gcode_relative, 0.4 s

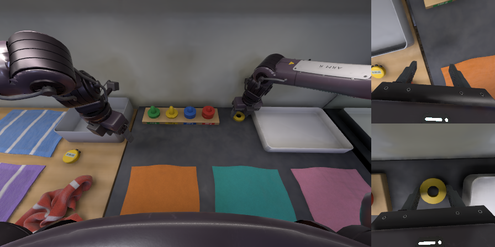R 576 -265 15, 18 1 -98, 5 -100 0, 58. L 383 226 131, 9 -3 -100, -34 -94 0, 73. Base. Head 0 52. Camera 130 0 523, 61 0 -79, 0 -100 0

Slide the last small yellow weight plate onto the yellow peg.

T1 G91 G1 X-0.2 Y0.0 Z3.8 A0.0 B0.2 C0.0 S51.0
